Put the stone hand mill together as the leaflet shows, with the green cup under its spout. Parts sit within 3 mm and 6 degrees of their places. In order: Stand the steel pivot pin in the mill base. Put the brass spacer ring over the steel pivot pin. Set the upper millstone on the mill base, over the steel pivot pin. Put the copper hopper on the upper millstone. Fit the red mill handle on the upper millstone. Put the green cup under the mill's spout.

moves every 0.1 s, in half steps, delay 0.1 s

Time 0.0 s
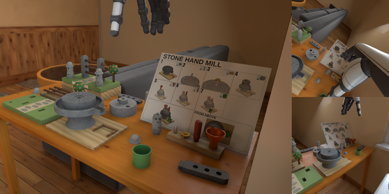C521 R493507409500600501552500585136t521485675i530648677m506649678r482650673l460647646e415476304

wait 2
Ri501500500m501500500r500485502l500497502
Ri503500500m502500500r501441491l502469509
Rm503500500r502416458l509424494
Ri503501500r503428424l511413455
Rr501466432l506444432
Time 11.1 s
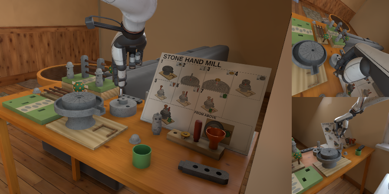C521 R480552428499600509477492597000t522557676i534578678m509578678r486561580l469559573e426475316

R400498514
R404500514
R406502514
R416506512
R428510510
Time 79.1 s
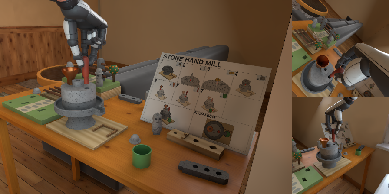C521 R451536431504600502529497596014t522547677i534581678m509583678r485561579l469559572e419477296

hold
Rt500509497m500494497
hold
R502500500
hold
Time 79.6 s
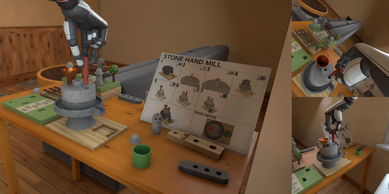C521 R451536431503600502529497596014t522547676i534581678m509583678r485561579l469559572e419477296

hold
hold
R504502496500500502500
R506508494502500504500
R504512494
R502512494500500502500
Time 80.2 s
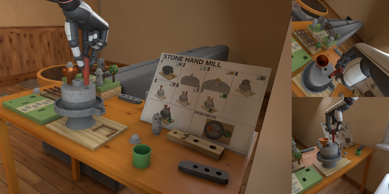C521 R452537431502600502529497596014t522547676i534581678m509583678r485561579l469559572e418477296

R502510496
R502510498
R500510500
R500508500
R500504498
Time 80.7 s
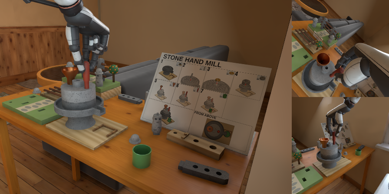C521 R452540430501600502529497596014t522547676i534581678m509583678r485561579l469559572e418477296

R502502498
hold
hold
hold
R500506498
R500514498
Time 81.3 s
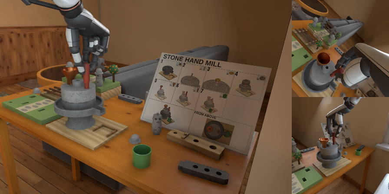C521 R452541430501600502529498596014t522547676i534581678m509583678r485561579l469559572e418477296

R500516498
R500512498
R500508500
R500506500t499507498m500496498
Rt500502500i500499500m500499500
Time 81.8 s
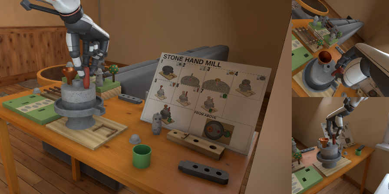C521 R452545430501600502529497596014t522547676i534581678m509583678r485561579l469559572e418477296

Rt500499500i500501500m500501500
Rt500499500i500502500m500501500
Rt500498500i500502500m500502500
Rt500498500i500503500m500502500
Rt500494500i500507500m500507500r500499502l500499502
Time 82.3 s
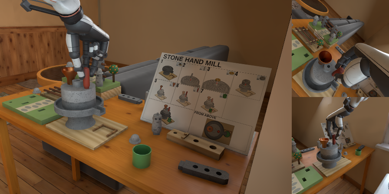C521 R452545430501600502529497596017t522545676i534582678m509585678r485561579l469559572e418477296

Rt500492500i500512500m500510500r500500505
Rt500494500m500508500r500499506l501497507
Rt500498500r501495506l501499504
Rr500497507l501498508
Rr500500505
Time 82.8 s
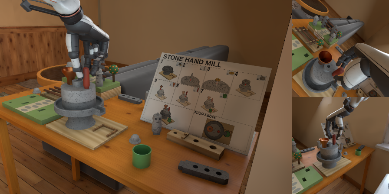C521 R452545430501600502529497596036t521537676i534595678m509595678r486559586l469556578e418477296

Rr500501505l501499505
Rr500500503
Rl501500502
Rr500499502
hold
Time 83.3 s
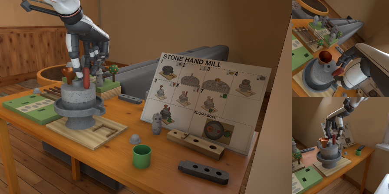C521 R452545430501600502529497596036t521538676i534595678m509595678r486557593l470555584e418477296

hold
hold
hold
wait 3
R502480498
R502460498t500497500i500503500m500503500
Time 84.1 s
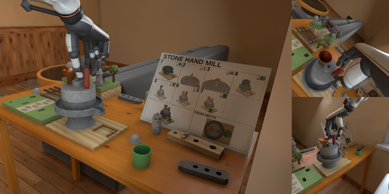C521 R452545430501600502529498596036t521538676i534595678m509595678r486557594l470555585e418477296

R504440496500498500500t500492500i500508500m500508500
R512440492500494500500t500486500i500513500m500514500
R534456476500490500500t500483500i500517500m500517500
R554484460498486502500t500487500
R568512446498482502500
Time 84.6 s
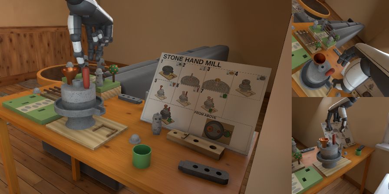C521 R457532426501600503523497597067t521522677i534611678m509611678r486557594l470555585e416477295

R576534436498482500500
R574546434498484500500
R572550432498484500500
R570556432496484500500
R566556436496484500500
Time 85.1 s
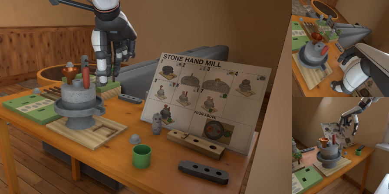C521 R477543409499600503507497600076t521518677i534615678m509615678r486557594l470555585e409478298

R566558436496484498500
R564560436496486498500
R562562438496486500500
R558564442496486500500
R550562452496488498500
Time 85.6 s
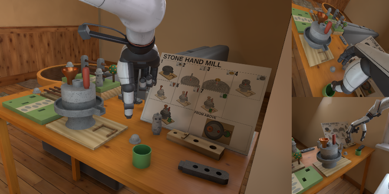C521 R495559391499600502492498600076t521518677i534615678m509615678r486557594l470555585e413476307

R538554462496490498500
R526542474498492498500
R516530484
R508516490
hold
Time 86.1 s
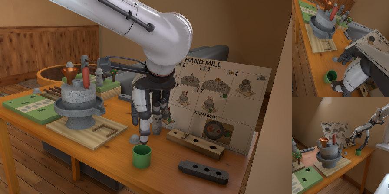C521 R503571383500600501486499599076t521518677i534615678m509615678r486557594l470555585e422475313

R500498500498500500500
hold
R498500500
R498502500
R500508498
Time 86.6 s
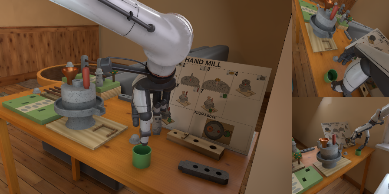C521 R503572383500600500486500599076t521518677i534615678m509615678r486557594l470555585e422475313

R502518498
R504528498500498500500
R504532498
R502534498
R498538498
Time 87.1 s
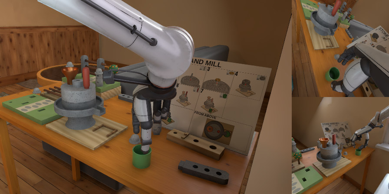C521 R504578383500600500485500599076t521518677i534615678m509615678r486557594l470555585e425475314

R498540500
R500538500
R500532500
R498522498
R498510498
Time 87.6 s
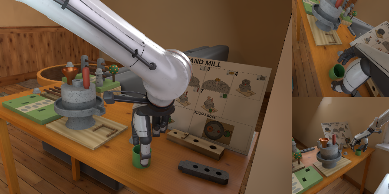C521 R504589383499600500485500599076t521518677i534615678m509615678r486557594l470555585e430475316

hold
hold
R500498500
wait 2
Rt500507500i500495500m500495500
hold
Rt500507500i500495500m500495500
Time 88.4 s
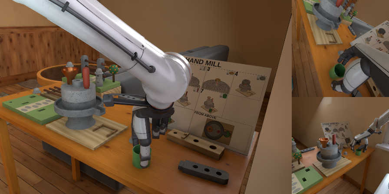C521 R504589383500600500485500599070t521521677i534613678m509613678r486557594l470555585e430475316

Rt500504500i500495500m500495500
Rt500503500i500495500m500495500
Rt500503500i500494500m500495500
Rt500503500i500494500m500495500
Rt500504500i500494500m500495500
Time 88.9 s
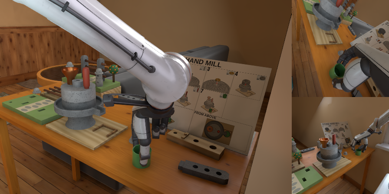C521 R504589383500600500485500599056t522527677i534604678m509605678r486557594l470555585e430475316

Rt500504500i500494500m500495500
Rt500504500i500494500m500495500
Rt500501500i499498500m500499500
Rt500506499i499498499m500498499r500501497l500500498
Rt501509499i499497499r500500496l501500496
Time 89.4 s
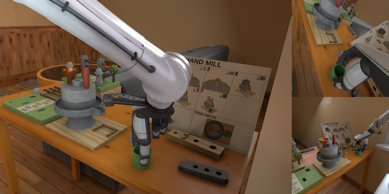C521 R504589383500600500485500599050t521528677i534599679m509600678r486557594l470555585e430475316

Rr500500496l501501496
Rt501509499i500495499m500496499r500500496l501501496
Ri500494499m500495499r500500496l501501496
R500494500r500500496
R500488500r500501496l500501497
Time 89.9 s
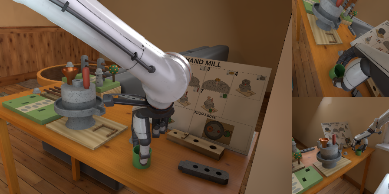C521 R504589383500600500485500599049t521530677i534600678m509601678r486557587l470557579e430475316

R500476500i499495499r500501496l500501497
R500464500
R500460498r499501496l500501497
R500466498
R500476500500500500500
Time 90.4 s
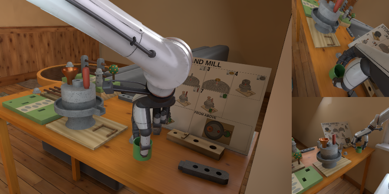C521 R504581383500600500485500599049t521530677i534599678m509600678r486558582l469558574e427475315

R500488500r500502498l500501498
hold
hold
R494484508500504500500
R486464516500510500500
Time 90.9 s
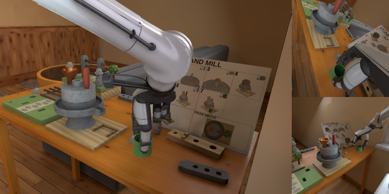C521 R504579383500600500485500599049t521530677i534599678m509600678r486560579l469559572e426475314

R478440524500516500500
R474424530500522500500
R468420538500526498500
R462428544500528498500
R454456554500530500500
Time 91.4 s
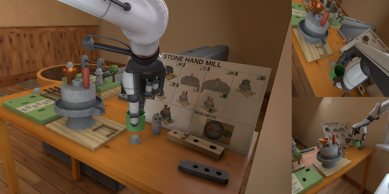C521 R497561391501600500505500600049t521530677i534599678m509600678r486560579l469559572e414476308

R448484564502532500500
R448514562502532500500
R456540550502532500500
R468558538502532500500
R476566528502530500500
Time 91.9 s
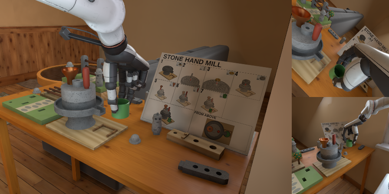C521 R484563407500600499535501594049t521530677i534599678m509600678r486560579l469559572e410477299

R478568524502528500500
R478562522502526500500
R480552520502524500500
R484538516502516500500
R490524510500510500500
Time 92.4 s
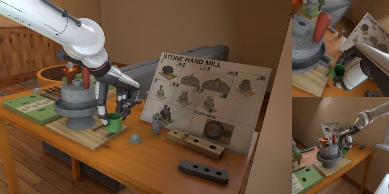C521 R478579414499600499557501582049t521530677i534599678m509600678r486560579l469559572e415476300

R496510504
hold
hold
R490504504
R478508512
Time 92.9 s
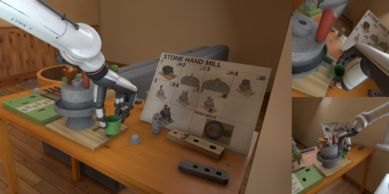C521 R477581415499600499559501581049t521530677i534599678m509600678r486560579l469559572e417476302

R470506518
R470502518
R474502516
R476502514
R486500508
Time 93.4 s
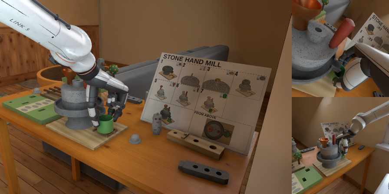C521 R469583419499600499559501581049t521530677i534599678m509600678r486560579l469559572e419476303

hold
hold
R500502498
R500504498
R500506498
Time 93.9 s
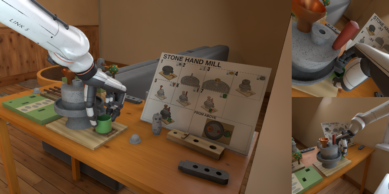C521 R468584420499600499559501581049t521530677i534599678m509600678r486560579l469559572e419476303

R500508498
R500508500
R502506500
R500504498
R500502498t501506499i500497499m500497499r500501500
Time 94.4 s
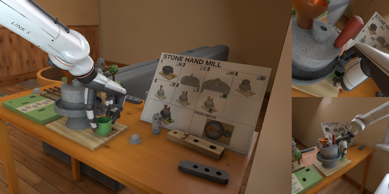C521 R468586420499600499559501581049t521530677i534599678m509600678r486560579l469559572e420476304

Rt500502500i500499500m500499500
Rt500499500i500501500m500501500r500499500
Rt500499500i500501500m500502500r500499500
Rt500498500i500502500m500502500
Rt500498500i500503500m500503500
Rt500495500i500507500m500506500r500500502l500499502
Rt500492500i500510500m500510500r500497504
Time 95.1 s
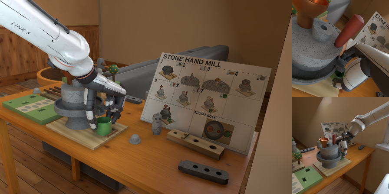C521 R468586420499600499559501581054t521527677i534602678m509603678r486560580l469559572e420476304

Rt500494500m500508500r500498508l501497507
Rr500499506l501498505
Rr500500504l501498508
Rr500500503
Rr499500503l501499505
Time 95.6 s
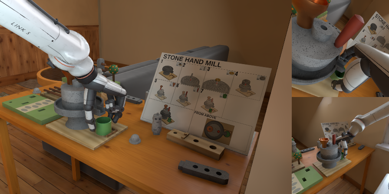C521 R468586420499600499559501581070t521520677i534612678m509612678r486558587l469556579e420476304

Rr499500503
Rr500500503
Rr500500503
Rr500500503
R500496500
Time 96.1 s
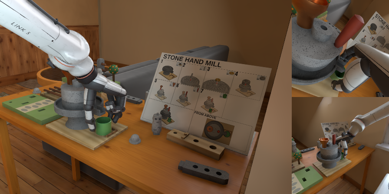C521 R468586420499600499559501581071t521520677i534612678m509613678r486557593l470555584e420476304

R500482500
R500464498
R500446498
R502434498
R510432494
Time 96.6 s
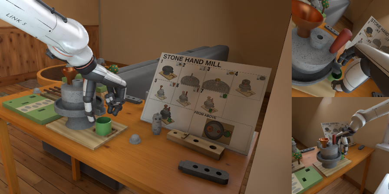C521 R468577420499600499559501581071t521520677i534612678m509613678r486557594l470555584e418476301

R518432488
R524428482
R528426482498502500500
R530432484
R526444486
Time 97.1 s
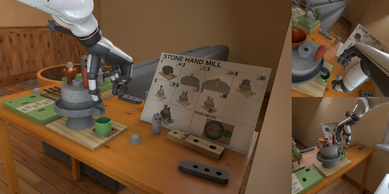C521 R474557416499600499560501580071t521520677i534612678m509613678r486557594l470555584e414477295

R520456488
R514468492
R508484496
hold
hold
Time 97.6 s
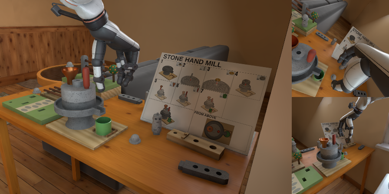C521 R478549414499600499560502580071t521520677i534612678m509613678r486557594l470555584e413478294

hold
hold
hold
hold
hold
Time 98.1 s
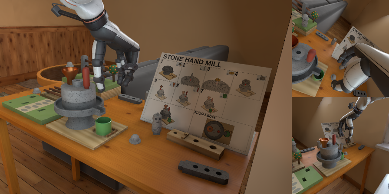C521 R478549414499600499560502580071t521520677i534612678m509613678r486557594l470555584e413478294

hold
hold
hold
hold
hold
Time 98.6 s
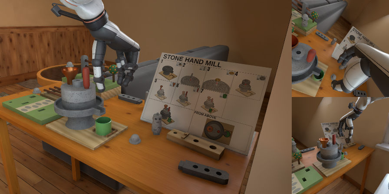C521 R478549414499600499560502580071t521520677i534612678m509613678r486557594l470555584e413478294

done
